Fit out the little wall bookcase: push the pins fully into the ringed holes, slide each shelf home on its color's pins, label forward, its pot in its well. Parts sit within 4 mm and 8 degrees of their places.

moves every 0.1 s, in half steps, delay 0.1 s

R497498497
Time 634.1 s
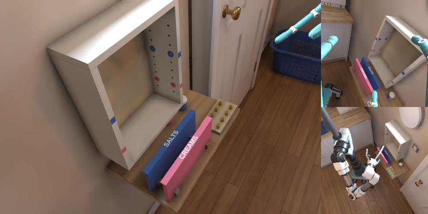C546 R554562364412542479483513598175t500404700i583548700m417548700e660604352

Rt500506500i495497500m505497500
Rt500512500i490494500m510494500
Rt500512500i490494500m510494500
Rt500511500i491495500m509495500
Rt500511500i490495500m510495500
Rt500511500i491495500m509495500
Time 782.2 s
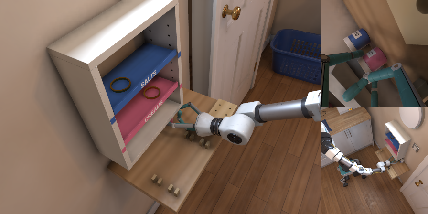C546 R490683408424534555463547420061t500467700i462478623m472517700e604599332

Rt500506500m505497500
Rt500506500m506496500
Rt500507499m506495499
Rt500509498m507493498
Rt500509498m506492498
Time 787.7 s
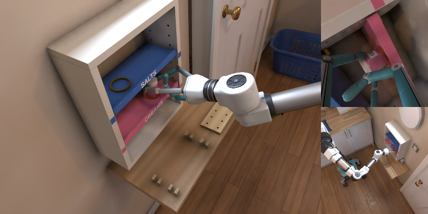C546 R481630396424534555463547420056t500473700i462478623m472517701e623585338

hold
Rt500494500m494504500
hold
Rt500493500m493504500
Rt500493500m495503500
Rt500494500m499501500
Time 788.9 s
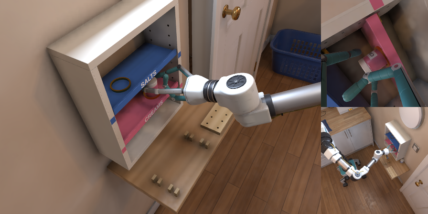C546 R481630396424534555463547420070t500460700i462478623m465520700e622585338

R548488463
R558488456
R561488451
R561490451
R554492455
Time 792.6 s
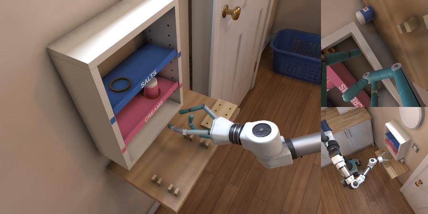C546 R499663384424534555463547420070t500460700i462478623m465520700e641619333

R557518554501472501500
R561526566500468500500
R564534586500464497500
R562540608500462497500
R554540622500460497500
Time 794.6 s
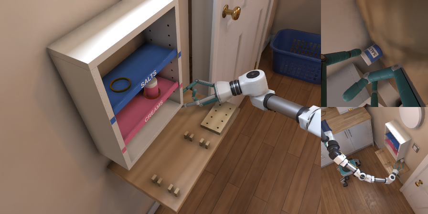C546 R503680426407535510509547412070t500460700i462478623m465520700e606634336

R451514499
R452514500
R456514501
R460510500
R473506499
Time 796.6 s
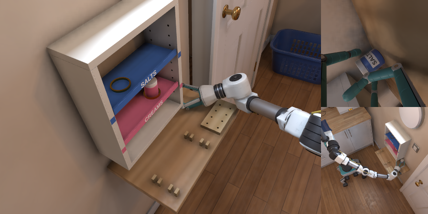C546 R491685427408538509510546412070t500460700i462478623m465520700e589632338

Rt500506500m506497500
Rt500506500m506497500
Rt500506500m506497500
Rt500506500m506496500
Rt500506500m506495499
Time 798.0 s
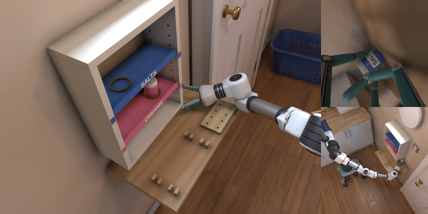C546 R491684426408538509510546412056t500472700i462478623m473517700e589632338

R555478490
R578474487501500504500
R593472486500500500500
R599474483500500497500
R602474483
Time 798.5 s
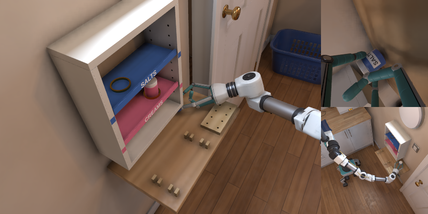C546 R504681425407536510509547412056t500473700i462478623m473517700e603634336

R602474483
R599468477499500499500
R586456468500500497500
R548432449500502497500
R501410431501504499500
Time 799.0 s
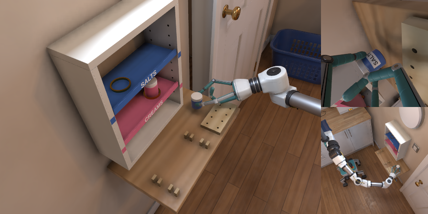C546 R523676422408538510509546412056t500473700i462478623m473517700e625631333

R465394417500506500500
R446388412e568452489
R442388411499506501500e554446497
R441388409e544438504
R442390411499506501500e537424511
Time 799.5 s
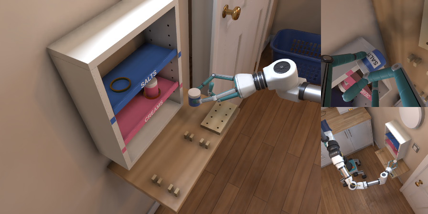C546 R517655406409538514506546411056t500473700i462478623m473517700e643621330

R442388411501506501500e530412518
R441390412501506501500e523398523
R439390411e508392528
R439390411500504500500e499400527
R441388412500504500500e489428523
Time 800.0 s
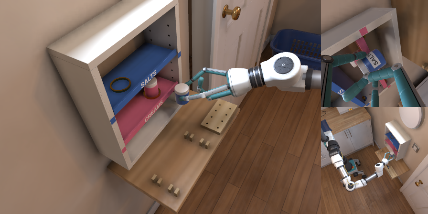C546 R505634389409538518502546411056t500473700i462478623m473517700e650600334

R441388412499506501500e482464518
R441390412499506501500
R439390414497506500500
R439392417499506499500
R439392419500508500500
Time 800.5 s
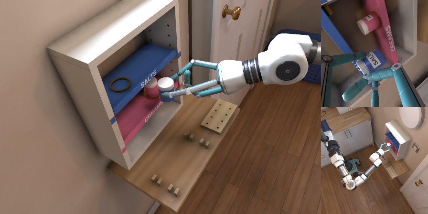C546 R493612372410538521498546411056t500473700i462478623m473517700e646591339

R438398429500508500500
R432418455
R426442486
R428470516
R432488531
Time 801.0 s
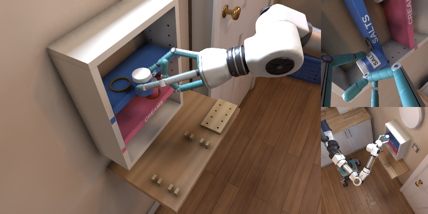C546 R480595362411538525495546411056t500473700i462478623m473518700e628601346

R439496538
R442500538
R446500537
R452498531
R469498520
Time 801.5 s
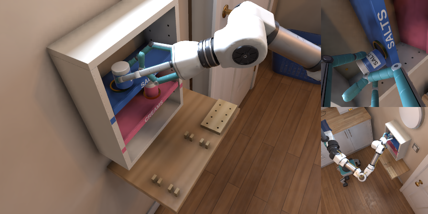C546 R467595370411538524495545411056t500473700i462478623m473518700e612606348

R483496508
hold
R500496497501502501500
hold
hold
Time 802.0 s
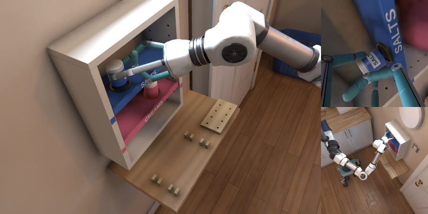C546 R464595373411538525495546411056t500473700i462478623m473518700e608607349

hold
R500502497
R500508497
R500510497
R500510497
R500508497
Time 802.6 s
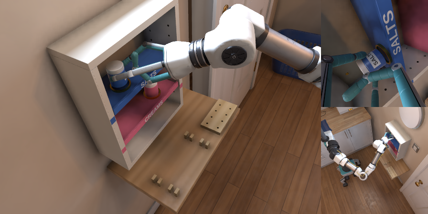C546 R464597373411538525494546411056t500473700i462478623m473518700e608608348

R501508496
R501508496
R501506496
hold
hold
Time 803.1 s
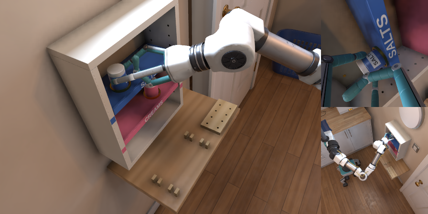C546 R464599373411538525494546411056t500473700i462478623m473518700e609609348

hold
hold
R500500497
R499502499
hold
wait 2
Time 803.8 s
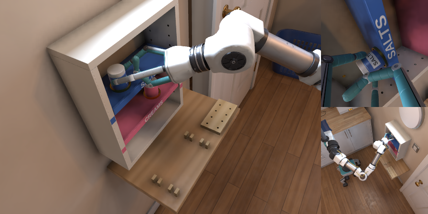C546 R464599373411537525494546411056t500473700i462478623m473517700e609609348

Rt500494500m494504500
hold
Rt500493501m493504501
R499496496t500493500m495502500
Rm498500500
Rt500495499m500499499
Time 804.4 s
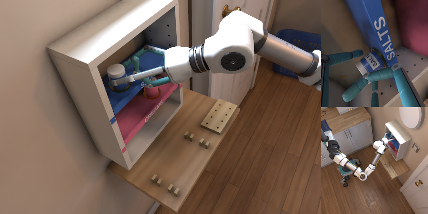C546 R464600373411538525494546411069t500463700i462478623m465522701e609609348

hold
hold
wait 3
R521494490
R547490482
R572488470
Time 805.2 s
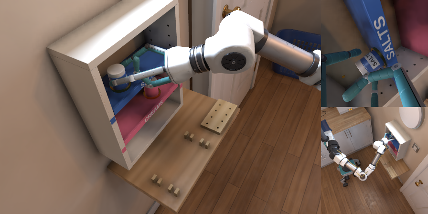C546 R465600373411538525494546411070t500460699i462478623m465521700e609609348

R589486459
R603490445e626440476
R613492432e644412466
R619492424
R616494421
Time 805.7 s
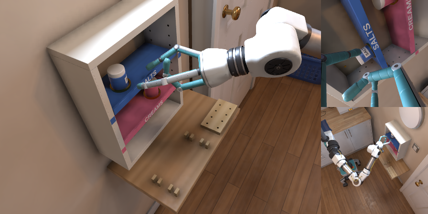C546 R485598364411537526493546412070t500460699i462478623m465521700e631600345

R603494428
R589496434
R569496445
R552496459
R533498473
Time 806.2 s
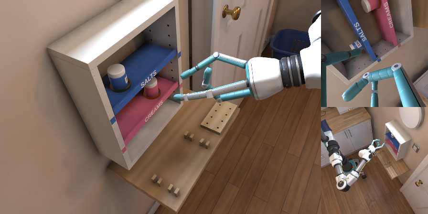C546 R505597351411537526494546412070t500460699i462478623m465521700e656567331

hold
hold
hold
hold
hold
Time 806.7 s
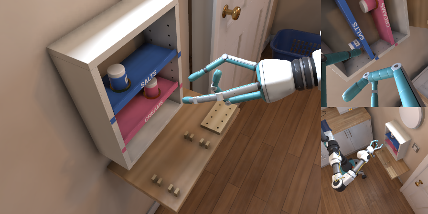C546 R508597350411538525494546411070t500460699i462478623m465521700e660558326

Rt500501500i538522561m501499499
Rt500495500i574543576m496502499
Rt500490500i573542558m490505500
Rt500490500i544526515
Ri518511502
Ri508505501m498501500
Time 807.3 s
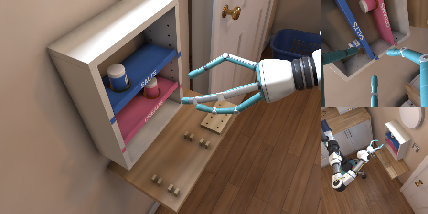C546 R508597350411538525494546411081t500451699i537521698m457525700e660558326

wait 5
R497498494
R496498493
hold
R496498493
hold
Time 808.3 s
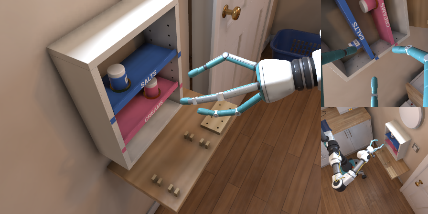C546 R508597350411538525494546411089t500449699i544525699m456526700e660558326

hold
hold
hold
hold
hold
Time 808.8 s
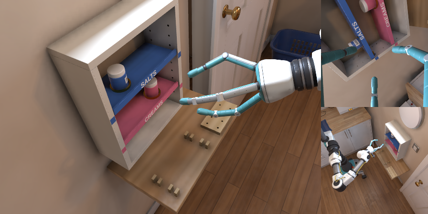C546 R508597349411538525494546411089t500449699i544525699m456526700e660559326

hold
hold
hold
hold
hold
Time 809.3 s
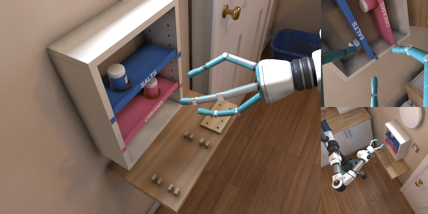C546 R508597349411538525494546411089t500449699i544525699m456526700e660559326

done
